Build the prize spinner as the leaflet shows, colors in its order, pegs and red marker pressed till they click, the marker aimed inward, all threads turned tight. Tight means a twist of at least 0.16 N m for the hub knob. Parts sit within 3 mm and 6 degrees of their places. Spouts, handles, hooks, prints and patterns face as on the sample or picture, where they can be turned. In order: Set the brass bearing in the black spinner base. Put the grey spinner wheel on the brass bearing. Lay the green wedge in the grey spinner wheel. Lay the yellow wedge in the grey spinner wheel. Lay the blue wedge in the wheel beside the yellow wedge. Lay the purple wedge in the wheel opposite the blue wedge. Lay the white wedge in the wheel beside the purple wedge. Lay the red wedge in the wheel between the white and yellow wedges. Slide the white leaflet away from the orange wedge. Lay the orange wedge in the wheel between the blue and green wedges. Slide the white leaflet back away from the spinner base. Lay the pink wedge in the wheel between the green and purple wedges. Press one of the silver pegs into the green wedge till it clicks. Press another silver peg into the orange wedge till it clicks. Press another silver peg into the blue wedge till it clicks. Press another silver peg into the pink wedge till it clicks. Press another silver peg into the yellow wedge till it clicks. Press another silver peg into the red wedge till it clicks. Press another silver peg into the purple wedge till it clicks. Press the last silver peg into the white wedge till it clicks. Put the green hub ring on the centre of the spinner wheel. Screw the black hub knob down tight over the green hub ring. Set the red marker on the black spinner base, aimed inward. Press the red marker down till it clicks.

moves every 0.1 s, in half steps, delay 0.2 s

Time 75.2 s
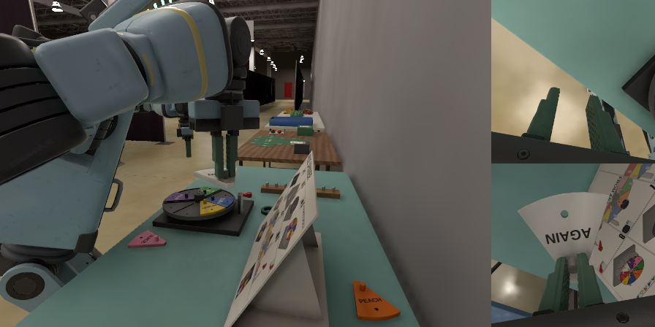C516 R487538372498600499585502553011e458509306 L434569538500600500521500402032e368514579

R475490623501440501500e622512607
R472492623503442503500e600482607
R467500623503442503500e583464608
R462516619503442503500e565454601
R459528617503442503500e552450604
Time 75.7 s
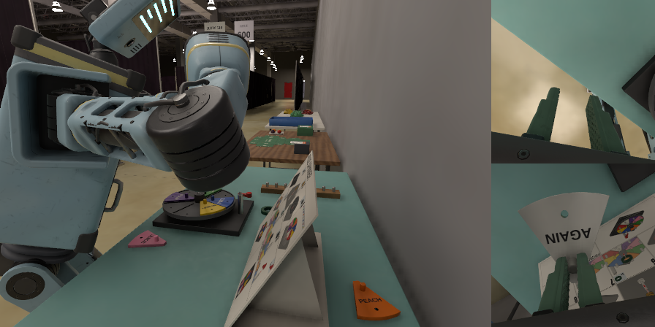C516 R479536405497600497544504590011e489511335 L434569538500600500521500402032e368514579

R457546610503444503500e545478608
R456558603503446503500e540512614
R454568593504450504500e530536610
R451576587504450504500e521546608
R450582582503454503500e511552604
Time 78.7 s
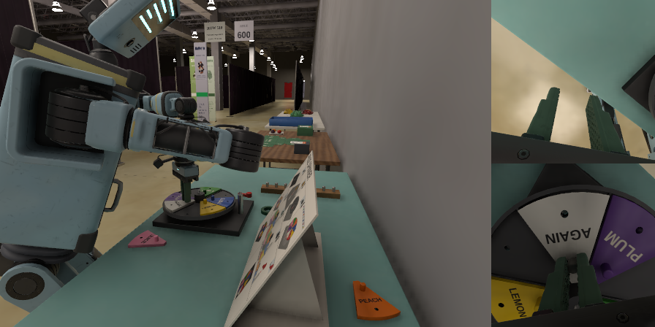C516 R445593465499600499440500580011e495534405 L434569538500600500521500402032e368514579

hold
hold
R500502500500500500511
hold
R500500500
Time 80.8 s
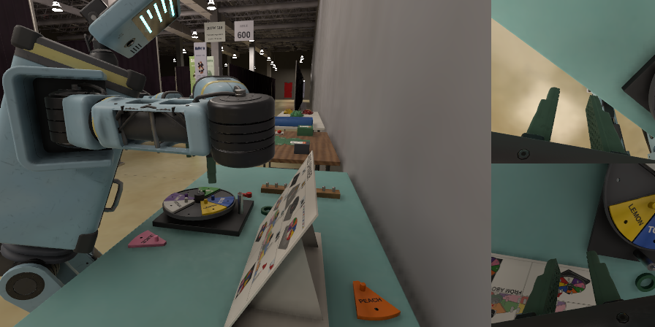C516 R477556419499600500487500599032e494511343 L434569538500600500521500402032e368514579

R560454401500540500500
R558456396500540500500
R557462395497540500500
R558468394497542500500
R560472392500542500500
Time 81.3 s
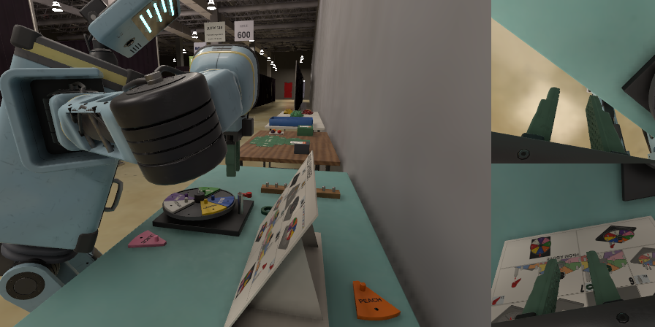C516 R493544392499600500523500597032e475509319 L434569538500600500521500402032e368514579

R561476391500542500500
R561478391499542499500
R561482394499540499500
R561486394499540499500
R562492392497540500500
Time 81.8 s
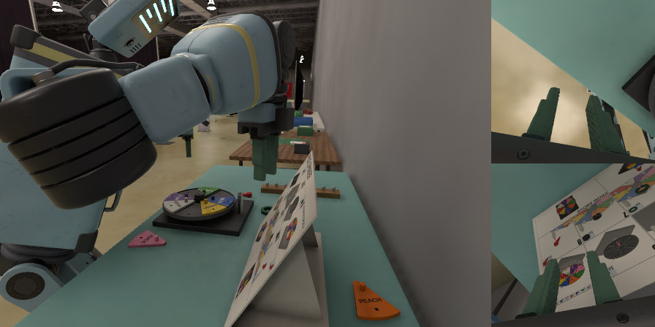C516 R510537363500600501559499581032e461509308 L434569538500600500521500402032e368513579

R564498393497540500500
R567502393499540499500
R567512393499538499500
R567524396499538499500
R563546406499536499500
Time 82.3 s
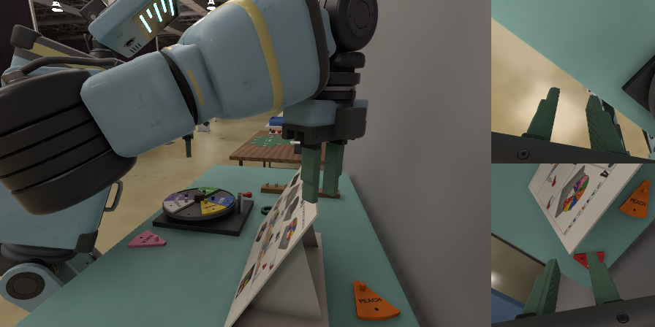C516 R528537333499600501585500553032e459510307 L434569538500600500521500402032e368513579

R557568416499534499500
R546592434497534500500
R537608450497532500500
R527618467499530499500
R516624482499526499500
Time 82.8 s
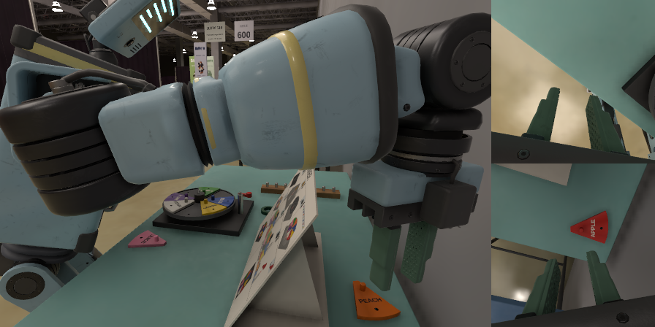C516 R541557312499600501597501523032e464512310 L434569538500600500521500402032e368513579

R510626492499524499500e507514504
R506620500499522499500e512514508
R504592501500514497500
R501562501
R500528500500500500500
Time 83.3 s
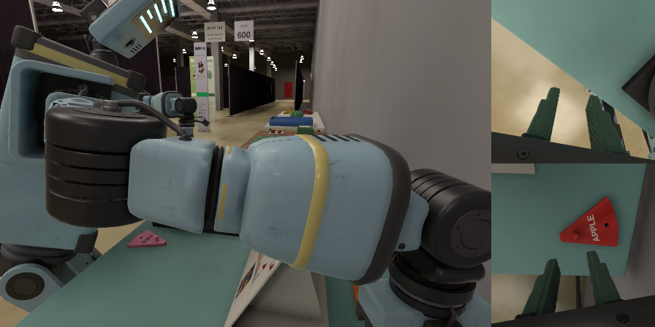C516 R543587309500600500600500502032e467517312 L434569538500600500521500402032e368514579

R499510501
hold
hold
R501512501500490500500
R504528501500478500500
R506546503500462500500
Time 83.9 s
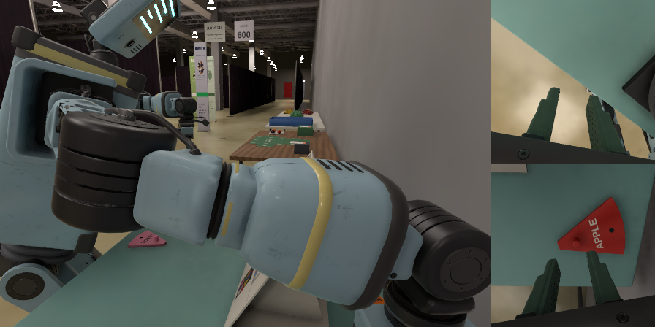C516 R543591309500600500600500503032e468518313 L434569538500600500521500402032e368514579

R506554503500452500500
R504550504500464500500
R501538501499484499500
R501522501500494500500
R500510500500498500468
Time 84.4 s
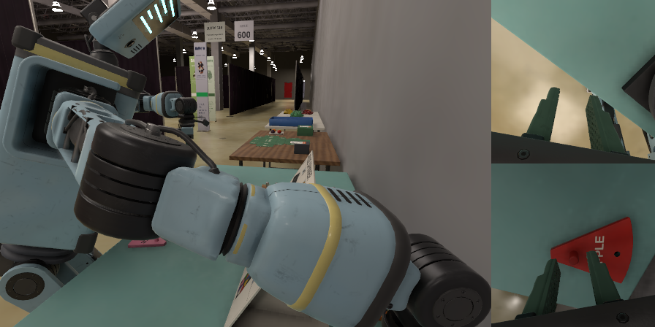C516 R544604310500600500594500534032e472522316 L434569538500600500521500402032e368514579

hold
hold
hold
R500498500
R500490500
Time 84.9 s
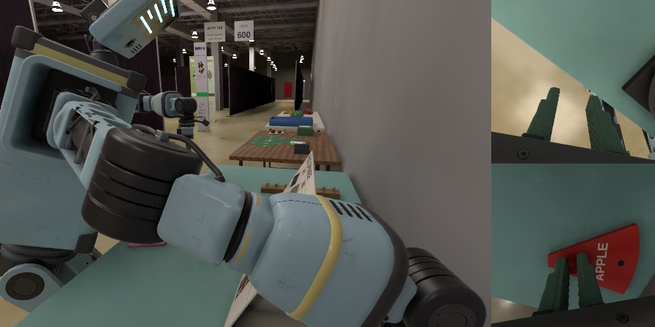C516 R544606310500600500594500535010e472523317 L434569538500600500521500402032e368514579

R500478500
R500464500
R500458500
R500472500
hold
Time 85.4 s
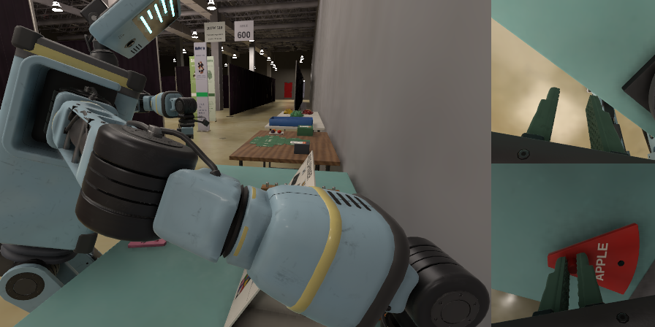C516 R544600310500600500594500535010e470520315 L434569538500600500521500402032e368514579

hold
hold
R500480500
R500454500500502500500
R499420499500508500500
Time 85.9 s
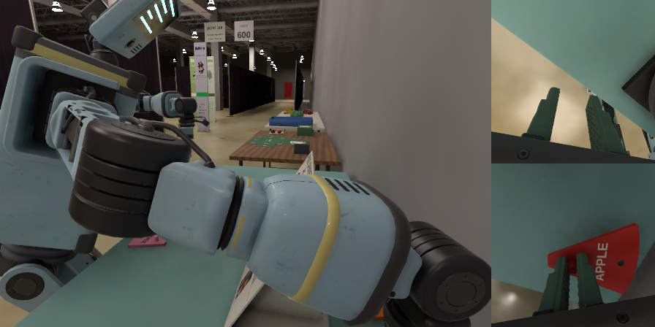C516 R544596310500600500594500535010e470519314 L434569538500600500521500402032e368514579

R497394503500514500500
R496378504500520500500
R495376509499522501500
R491380513499524501500
R486380522500526500500
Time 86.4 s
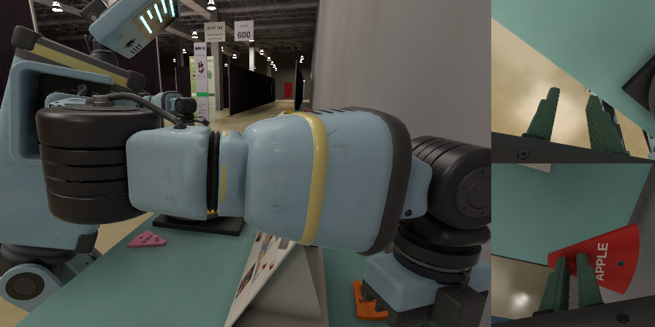C516 R544568311500600500598500522010e466514311 L434569538500600500521500402032e368514579

R479386535500528500500
R470394548499528501500
R460414569499530501500
R451434585500532500500
R443460596501532501500
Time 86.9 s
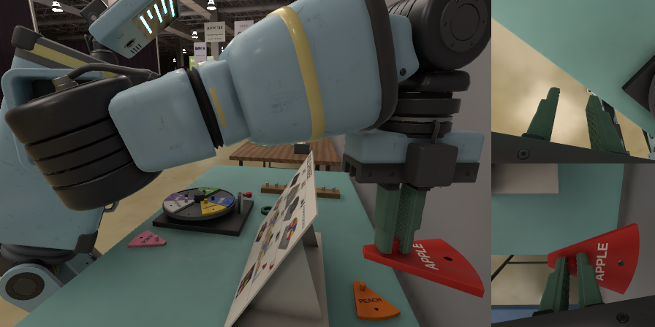C516 R537538323500600499600500495010e464510310 L434569538500600500521500402032e368514579

R437482605501532501500
R436498609500532503500
R435504611500534503500
R436506612500534500500e510494504
R436508609500534500500e516492509
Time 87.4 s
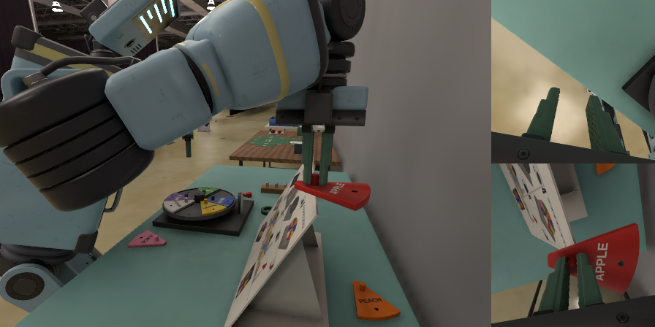C516 R518532353500600497592499462010e462510309 L434569538500600500521500402032e368514579

R435512611501536501500e526494516
R436518612501536501500e537494525
R436518612501534501500e545492530
R436518609501534501500e552490541
R436526609501534501500e559492554
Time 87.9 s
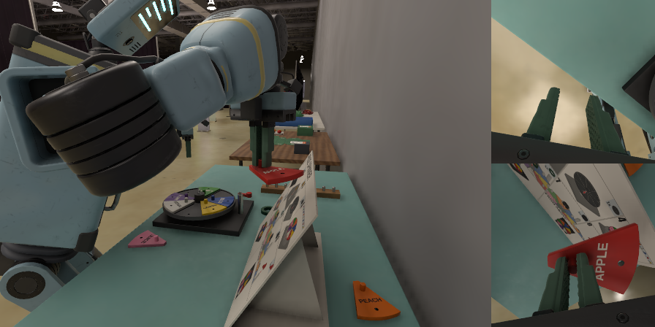C516 R502535379500600497577498436010e470507315 L434569538500600500521500402032e368513579

R436530609501534501500e563492562
R437540605501534501500e563492573
R439548604500534500500
R440556602500532500500
R441560601501532501500
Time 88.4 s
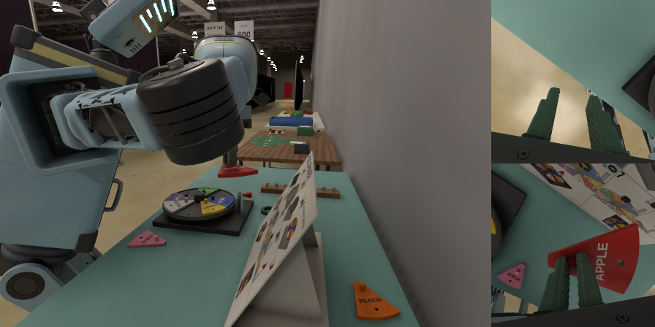C516 R485544406500600496553496415010e487505333 L434569538500600500521500402032e368514579

R443564596501530501500e552514606
R445568591501530501500e542518608
R445574591500528500500e536528616
R448576588500526500500e526538618
R449578586500526500500e516544614
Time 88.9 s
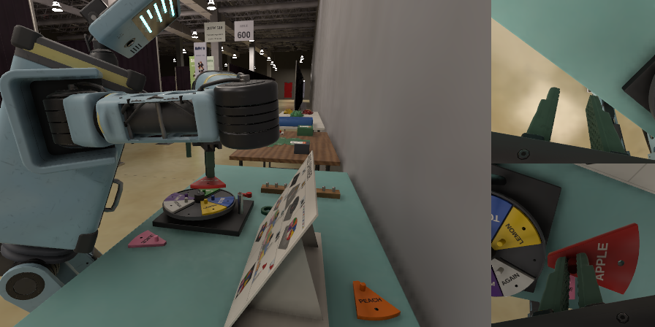C516 R469562432499600495527496404010e500510363 L434569538500600500521500402032e368514579

R450582582500524500500
R452582580500522500500
R454580575500520500500
R466562558
R476542538501504501500
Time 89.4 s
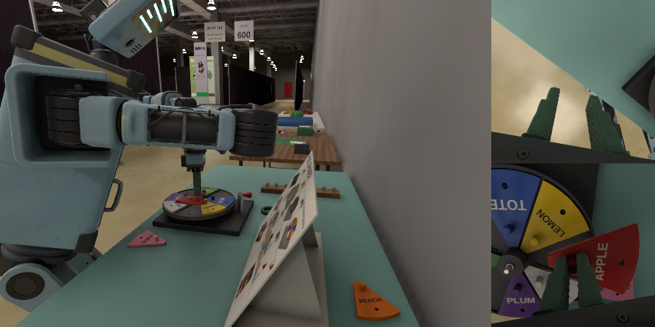C516 R456583453499600494506494400010e500524392 L434569538500600500521500402032e368514579

R488522519
hold
hold
hold
R501506499499494499500
R504514498499490499500
